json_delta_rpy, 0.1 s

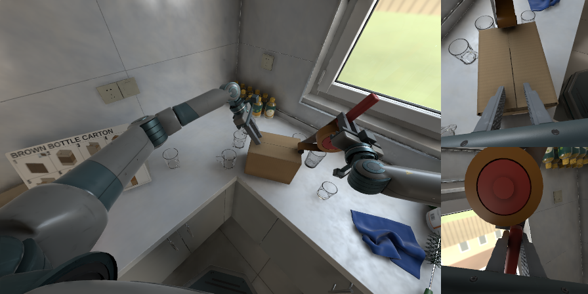R 683 -327 356, 100 -10 0, 9 94 33, 22. L 701 -46 186, -6 -58 -81, -99 10 0, 37. Base. Head 12 46. Camera 131 15 695, 68 14 -72, 21 -98 0

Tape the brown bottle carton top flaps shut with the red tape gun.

{"right": {"position": {"x": 1.6, "y": 14.9, "z": 1.2}, "rotation": {"roll": -2.6, "pitch": 0.2, "yaw": -0.1}, "grip": 0.00}, "left": {"grip": 0.30}}
